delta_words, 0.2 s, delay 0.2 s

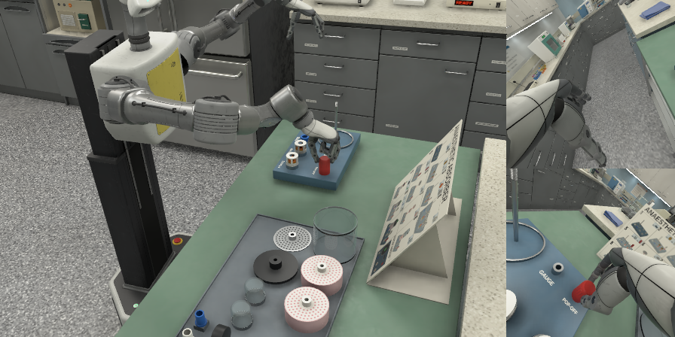R 164 863 1300, -1 100 1, 99 1 -16, 15, tips 15 29 134, 16 73 135, 7 48 67, -11 46 60. L 153 680 1890, -1 100 0, -100 -1 -5, 104, tips 9 10 133, 25 -112 135, 7 -113 135, -11 -113 131. Base. Camera 954, -4 56 83, 100 7 0

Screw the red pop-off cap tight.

R away 2 tipnear 1 cw 37 close 15t502528491i504474491m500500500r500499501 L right 0 B500500499
